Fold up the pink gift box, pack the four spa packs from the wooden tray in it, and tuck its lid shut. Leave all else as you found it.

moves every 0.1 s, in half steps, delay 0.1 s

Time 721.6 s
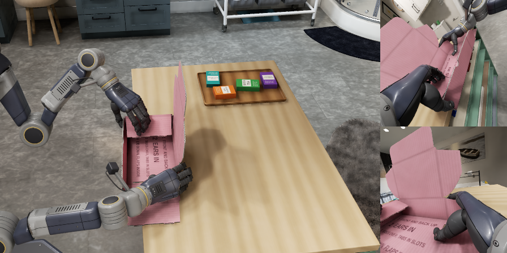C537 R497719485519550585590456506065t516508622i521587625m503588625r488590622l473579611e390726434 L463712528515599497426513566063t516489625i521412626m503409625r488410622l472409609e388720536

L499512494517506511500t500487498i500506499m501508500r500506500l500505501
L499514494513500509500t500485498i500509500m500510500r500508500l500508500
L501516496513494506500t499484497i500510499m500511499r500510500l500508500
L501516498513490506500i500509499m500510500r500511500l500508499
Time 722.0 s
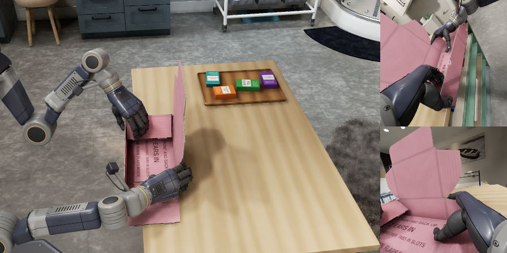C537 R497719485519550585590456506065t516508622i521587625m503588625r488590622l473579611e390726434 L463714527509599507427502568045t517479624i521421626m504417625r488415622l473417609e390719536

L502516501511488505500t498492499m500508500r500512500l500508500
L504516505508490503500t498497500i500501500m500504500r500508500
L502514511506496502500t498500500i500498500m500501500r500502499
L497510519504504501500t497502500i500497500m500499500r500502499
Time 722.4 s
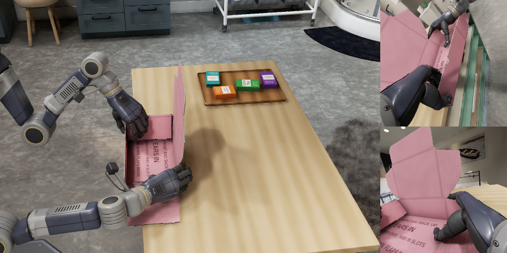C537 R497719485519550585590456505065t516508622i521587625m503588625r488590622l473579611e390726434 L463717528506599515422495563034t518476624i521427625m504427625r488423622l473425609e390719535

L494506524501508498500t497503500i500497500r500501500
L493502529499512497500t498501500i500500501m500501500r500501500
L495500530498514496500t498501500l499500500
Rt484489497 L501498524498516496500l499500500
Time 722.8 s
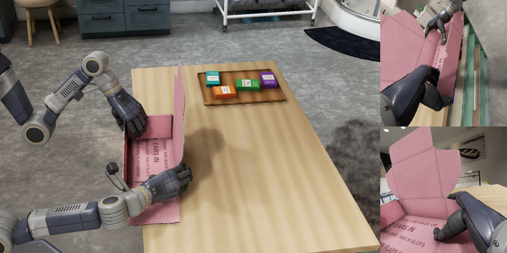C537 R497719485519550585590456506065t516508622i521587625m503588625r488590622l473579611e390726434 L462718532508598516428495569038t517478624i521424625m504427625r488422622l474423609e389720537

L507498522496520495500t498501501l499501500
L515496517494526494500l498501500
Ri500498500 L519498510493530493500m500500501r500501500
L522498507493528493500l499501500
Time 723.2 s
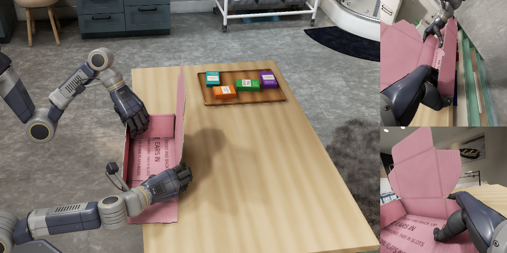C537 R497719485519550585590456505065t516507622i521586625m503588625r488590622l473579611e389726434 L464718535513598511441499581039t516480625i521425626m504427625r488422622l473422609e391719539

L518498505494524494500r499500500
Ri500499500 L512500503498514496500l500501500
hold
Lr501500500
